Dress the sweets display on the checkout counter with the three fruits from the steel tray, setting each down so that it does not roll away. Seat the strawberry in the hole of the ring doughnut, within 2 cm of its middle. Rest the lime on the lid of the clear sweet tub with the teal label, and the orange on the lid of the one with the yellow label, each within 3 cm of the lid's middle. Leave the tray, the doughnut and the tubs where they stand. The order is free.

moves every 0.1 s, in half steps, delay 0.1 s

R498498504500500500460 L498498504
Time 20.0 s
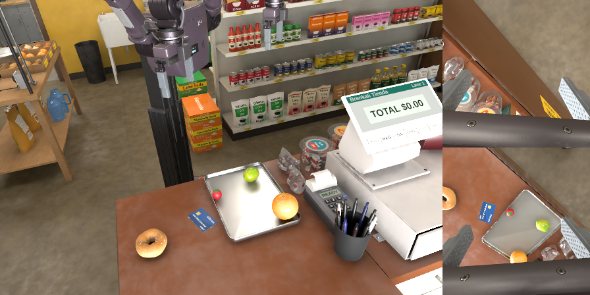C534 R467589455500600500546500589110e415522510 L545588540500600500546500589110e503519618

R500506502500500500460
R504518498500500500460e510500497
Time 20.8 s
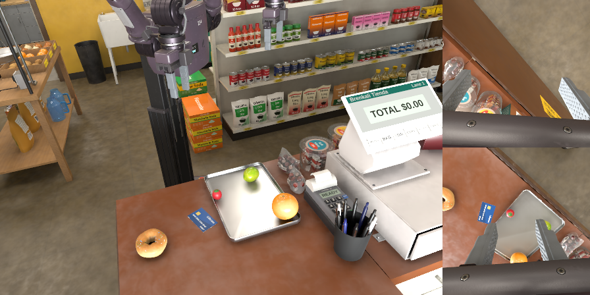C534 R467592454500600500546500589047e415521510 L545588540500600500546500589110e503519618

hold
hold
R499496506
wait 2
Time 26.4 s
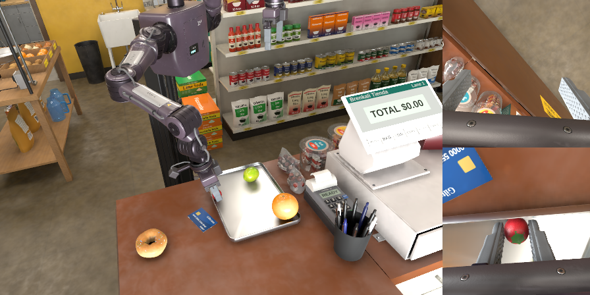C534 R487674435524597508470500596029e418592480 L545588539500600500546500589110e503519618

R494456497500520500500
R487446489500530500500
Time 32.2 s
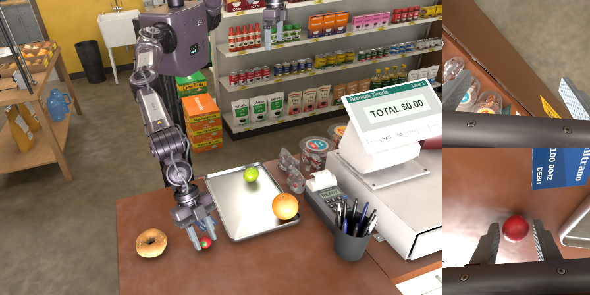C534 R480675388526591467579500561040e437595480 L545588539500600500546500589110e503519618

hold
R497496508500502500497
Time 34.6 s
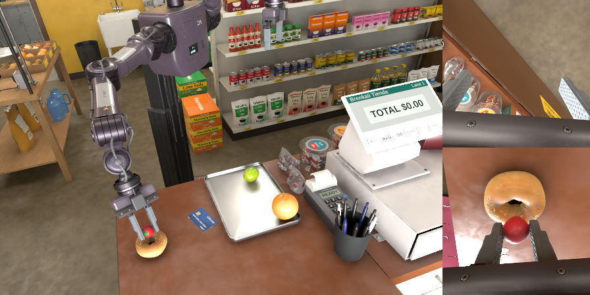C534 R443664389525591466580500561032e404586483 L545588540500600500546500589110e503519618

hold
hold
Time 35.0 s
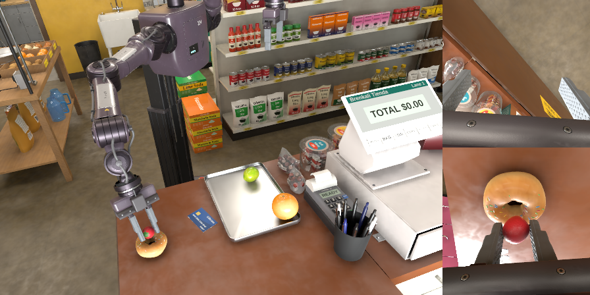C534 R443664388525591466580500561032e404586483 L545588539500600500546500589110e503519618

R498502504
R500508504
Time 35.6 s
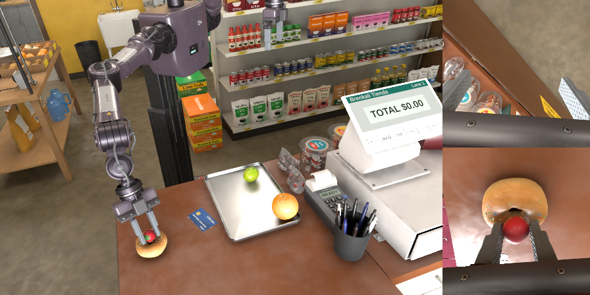C534 R443668388525591466580500561032e405587483 L545588539500600500546500589110e503519618

R499502506498500500512
R499500506
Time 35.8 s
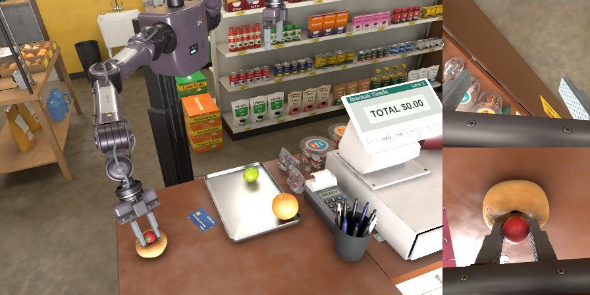C534 R443669388525591466580500561032e405588483 L545588539500600500546500589110e503519618

R497500506500500500500
R499500506
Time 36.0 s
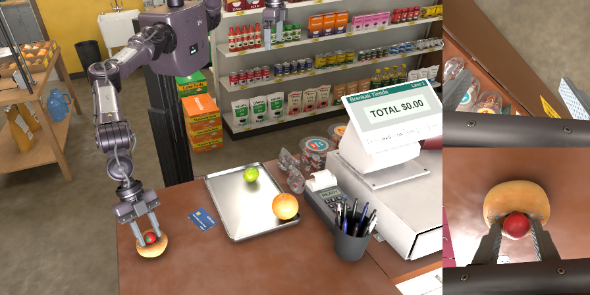C534 R443669388525590466580501561044e404587483 L545588540500600500546500589110e503519618

hold
hold
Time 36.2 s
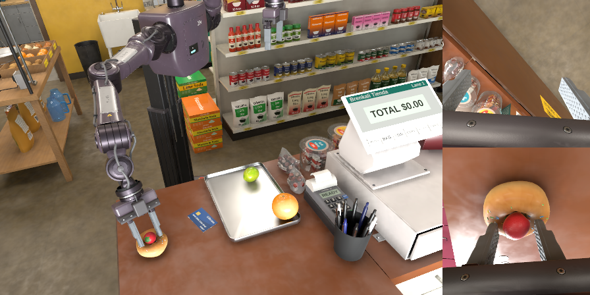C534 R443669388526591466580500561044e405588483 L545588540500600500546500589110e503519618

R498498504
hold
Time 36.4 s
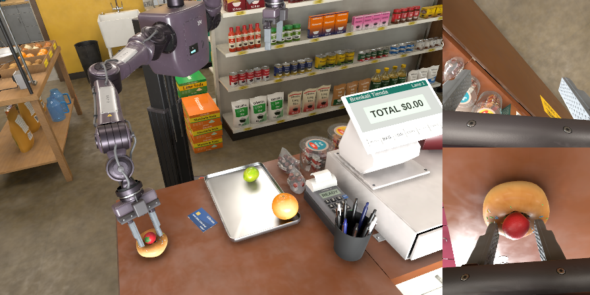C534 R443669388526591466580500561044e405588483 L545588539500600500546500589110e503519618

hold
R495486511
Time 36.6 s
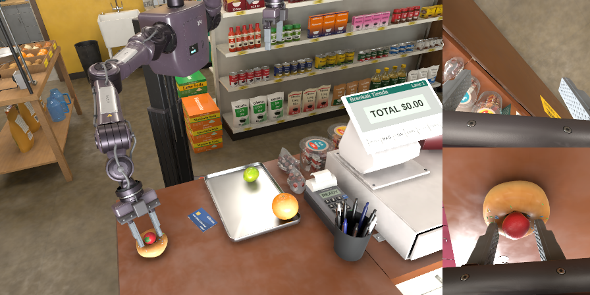C534 R443669388526591466580500561044e405588483 L545588539500600500546500589110e503519618

R492470517500500500527
R493446529
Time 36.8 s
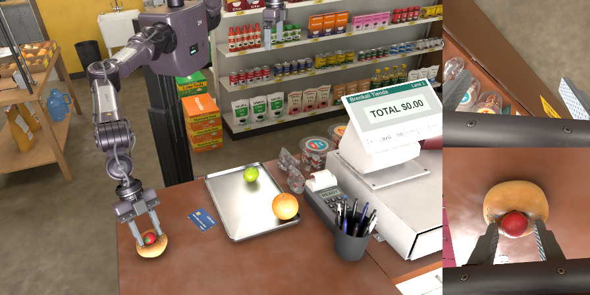C534 R442667389525591466580500561044e404587483 L545588539500600500546500589110e503519618

R501430544500496500500
R527444559500484502500
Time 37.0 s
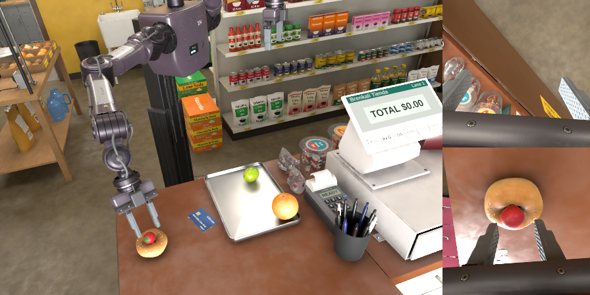C534 R442661392525591466579500561044e399583485 L545588539500600500546500589110e503519618

R558470568500472504500
R576488572503466506500
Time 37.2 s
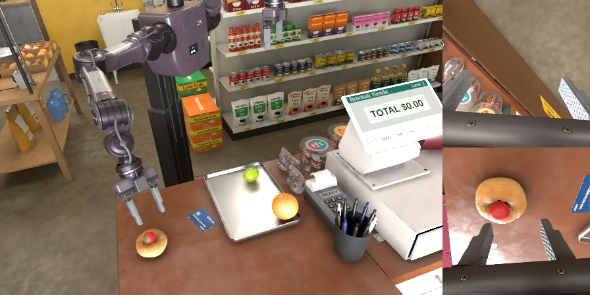C534 R446656399527591468574501567065e394579487 L544588540500600500546500589110e503519618

R582496572503466506500
R584500571502466504500
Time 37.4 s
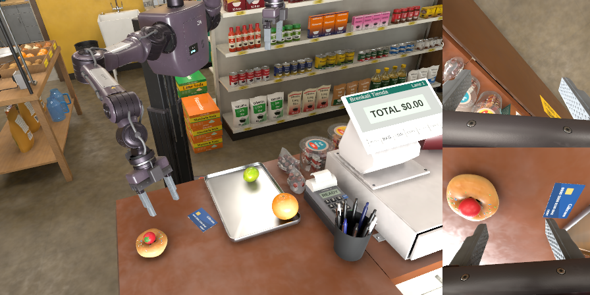C534 R455655407529592473565502576071e394578487 L545588540500600500546500589110e503519618

R582498572502468504500
R578496572503468506500
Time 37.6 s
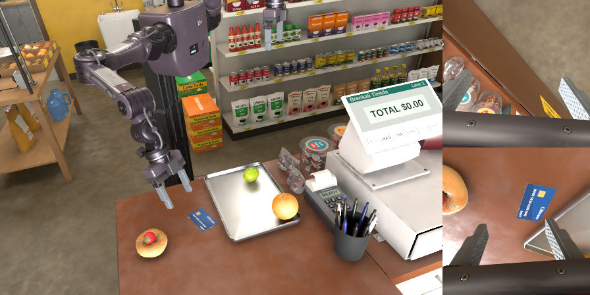C534 R464655414530593477555502584071e395579487 L545588539500600500546500589110e503519618

R580496574503468506500
R582498574503468506500
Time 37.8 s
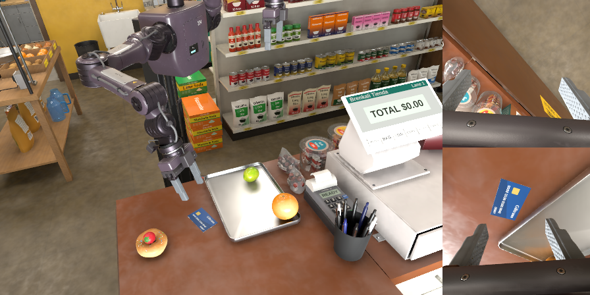C534 R473655422530594482544503590071e397581486 L545588540500600500546500589110e503519618

R582498572502468504500
R580498570502468504500e552524480
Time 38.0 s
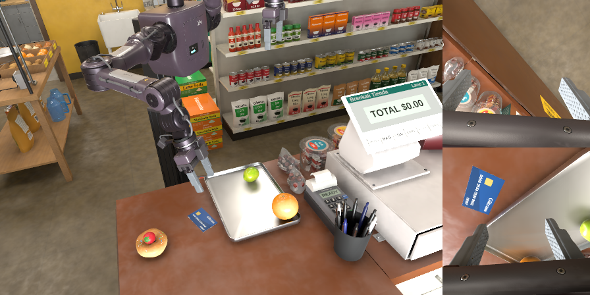C534 R483655430531594487532503595071e401583484 L545588540500600500546500589110e503519618

R580496572503468506500e559522484
R580494572503468506500
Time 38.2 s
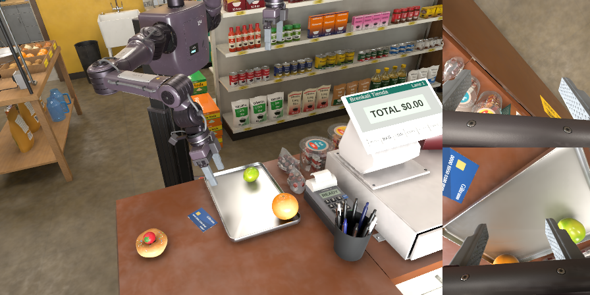C534 R492655438530595491520503598071e406586482 L545588539500600500546500589110e503519618

R578498572503468506500
R574504566502468504500
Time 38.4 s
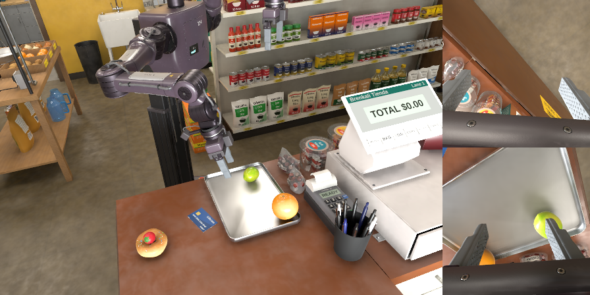C534 R500655445529596496508502600071e413588481 L545588539500600500546500589110e503519618

R562512556502472504500e566508493
R540518534502480504500e550502497
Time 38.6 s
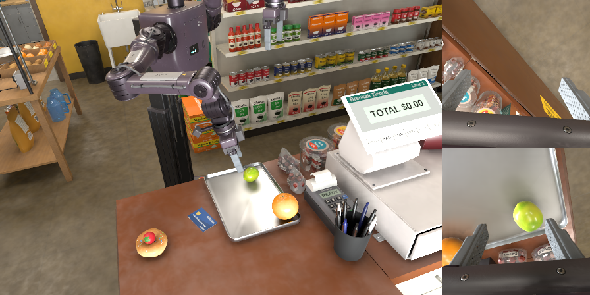C534 R509656452527596500496501600071e420591480 L545588540500600500546500589110e502519618

R518520516500486502500
R503516508
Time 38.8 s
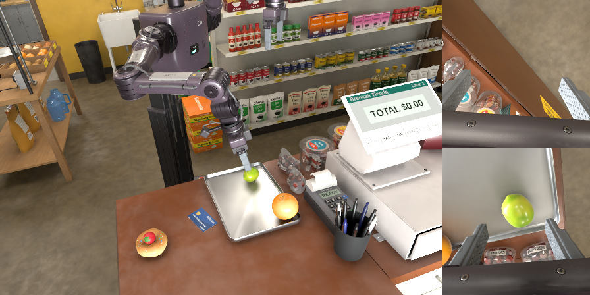C534 R513658455526597503489500599071e425590479 L545588540500600500546500589110e502519618

hold
hold
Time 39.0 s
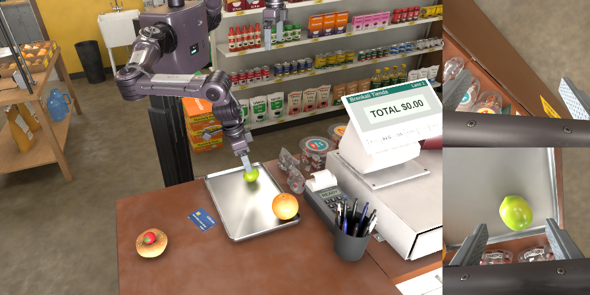C534 R513660455526597503487500599071e426591479 L545588539500600500546500589110e502519618

hold
R502506504500500500497
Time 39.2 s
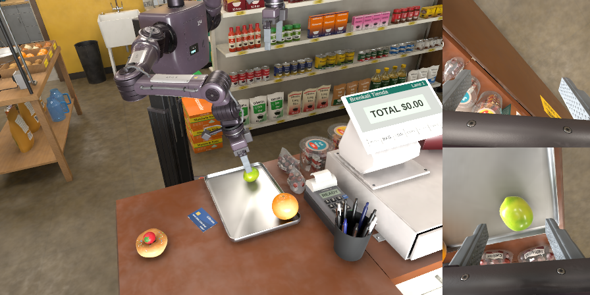C534 R512660455526597503487500599071e426591479 L545588539500600500546500589110e502519618

R504518504500500500496
R508534503
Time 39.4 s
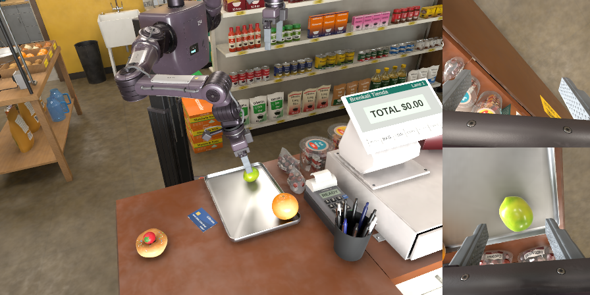C534 R513661455526597503487500599071e426591479 L545588540500600500546500589110e503519618

R511546505
R511544505
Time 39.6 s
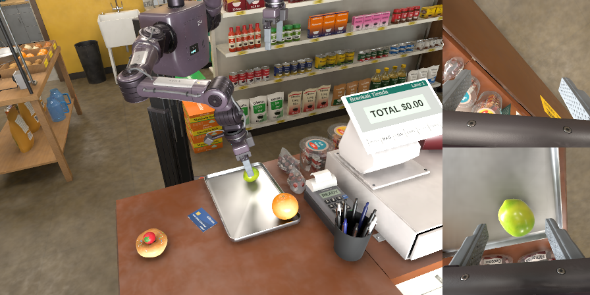C534 R514666455526597503487500599071e428593479 L545588540500600500546500589110e503519618

R508532503
R505522506
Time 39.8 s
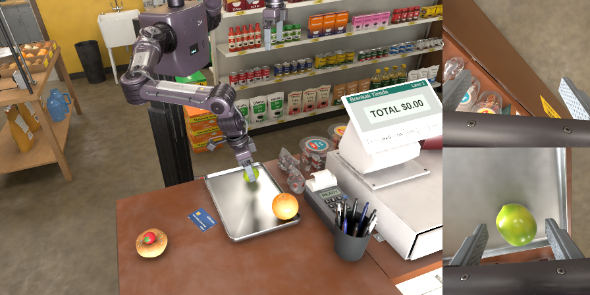C534 R516670455526597503487500599069e429595480 L545588539500600500546500589110e503519618

R502514504500500498497
R500508504
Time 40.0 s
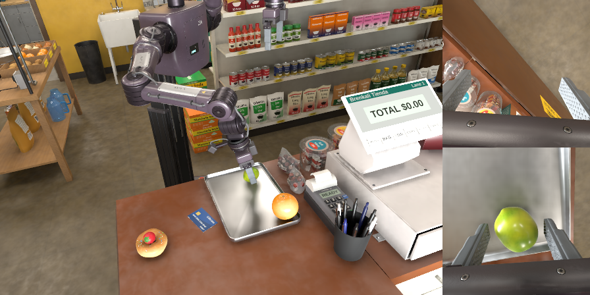C534 R516673456526597503487500599064e430596480 L545588539500600500546500589110e502519618

R500502504500500500497
hold
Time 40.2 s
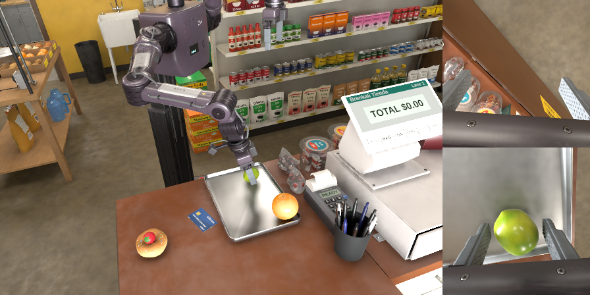C534 R516674456526596503487500599061e430596480 L545588540500600500546500589110e502519618

R500498502500500500497
hold
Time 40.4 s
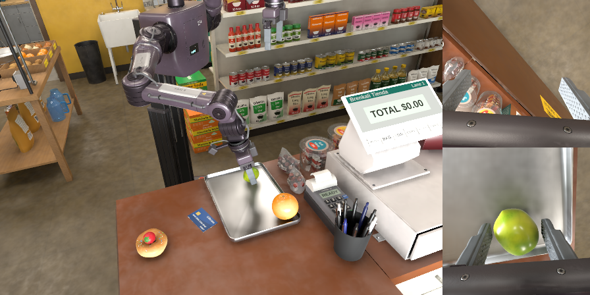C534 R516674456526597503487500599058e430596480 L545588539500600500546500589110e502519618

R498498504500500500497
hold
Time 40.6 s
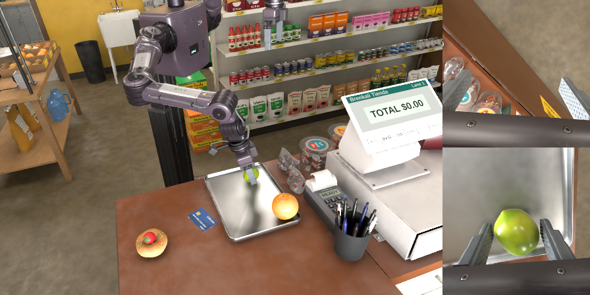C534 R517674455526597503487500599055e430596480 L545588539500600500546500589110e503519618

R498496502500500500497
R498496502
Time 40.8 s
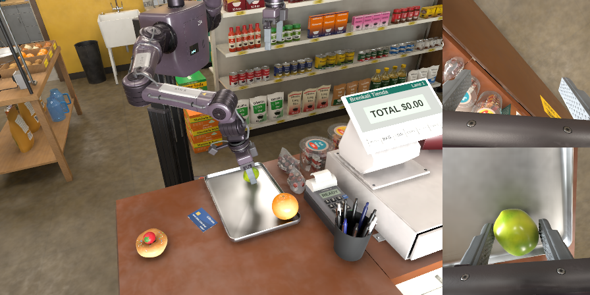C534 R516674456526597504487500599052e430596480 L545588539500600500546500589110e502519618

R498498504498500500497
R498498504
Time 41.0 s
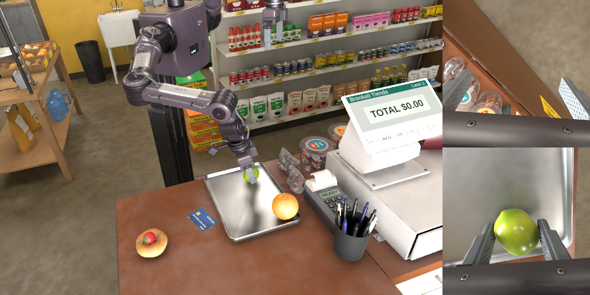C534 R516674455526597503487500599050e430596480 L545588539500600500546500589110e502519618

R498498504500500500497
R498496504
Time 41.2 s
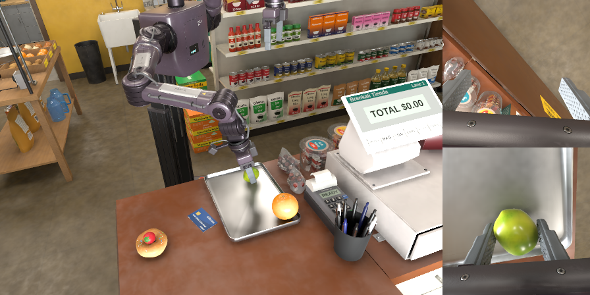C534 R516674456526597503487500599049e430596480 L545588540500600500546500589110e502519618

R498484502500502500500
R500466502500506500500
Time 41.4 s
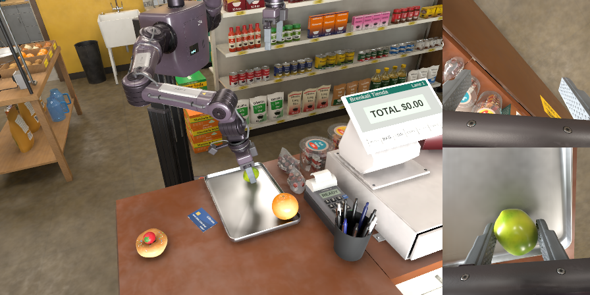C534 R516673456526597503487500599048e430596480 L545588539500600500546500589110e503519618

R500436502500510500500
R500410502500512500500e502468496
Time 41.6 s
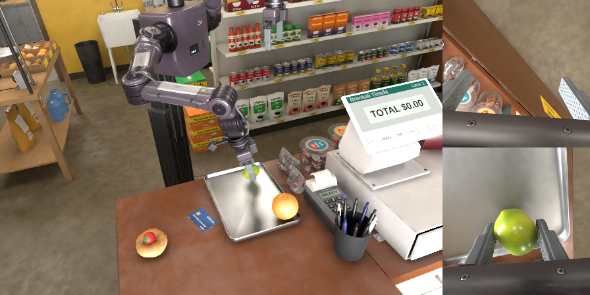C534 R516669456526597503490500600048e430595480 L545588539500600500546500589110e503519618

R509398505500516500500e510452495
R523400510500520500500e528446495
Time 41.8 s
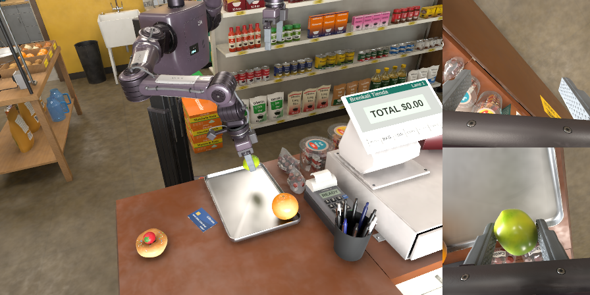C534 R517658455526597501496500600048e429592479 L545588539500600500546500589110e502519618

R552422517500520500500e552452500
R579448524500520500500e581458507 Le501504492
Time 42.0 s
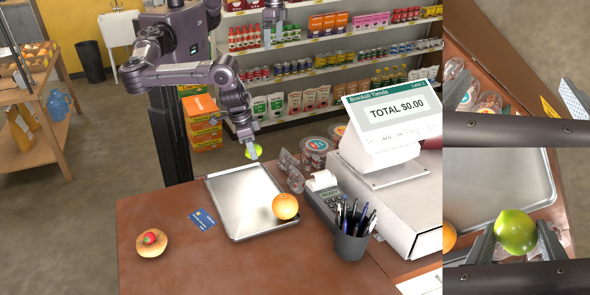C534 R520648456527596499504500600048e431586479 L545588540500600500546500589110e502519618

R596474530500520502500e596460516
R602490531500518500500e603458525
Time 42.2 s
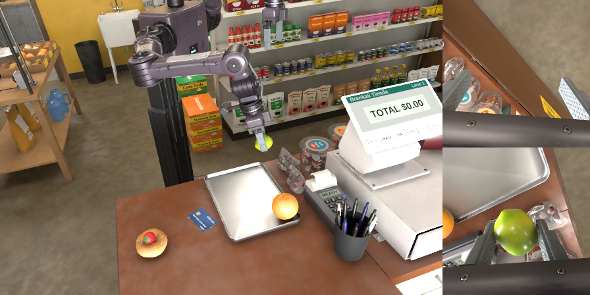C534 R530644459526597497511500599048e439581479 L545588539500600500546500589110e502519618

R602496531498518500500e602460535
R600496531498518500500e612466548
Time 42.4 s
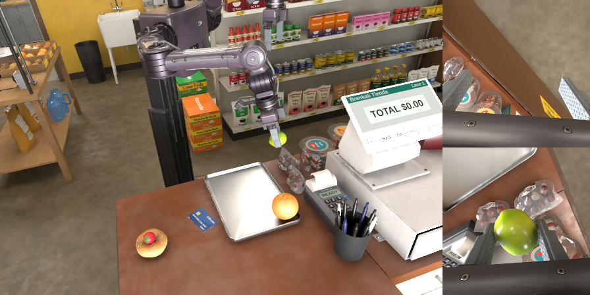C534 R542644462525597496518500598048e450576482 L545588539500600500546500589110e502519618

R600498531498516498500e613476560
R600498529500516498500
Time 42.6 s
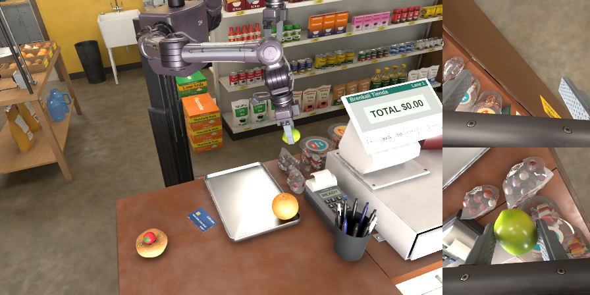C534 R553643465525597494525500597048e462572487 L545588539500600500546500589110e502519618

R587502527500516498500
R571512525500514500500e605518597
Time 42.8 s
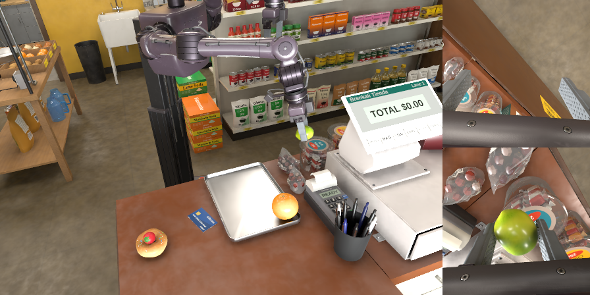C534 R564643468525597492531500595048e474571495 L545588540500600500546500589110e502519618

R548516519500510500500e584522590
R525516511498508498500e546522555
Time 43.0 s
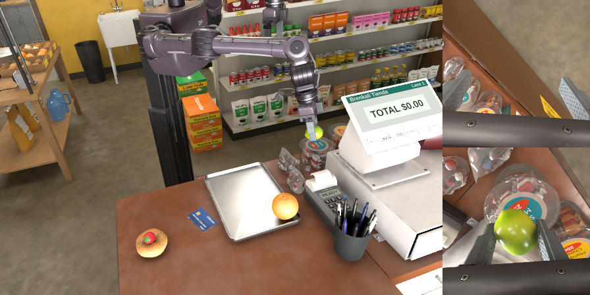C534 R572645470524597491535500594048e485572504 L545588539500600500546500589110e502518618

R503518506
hold
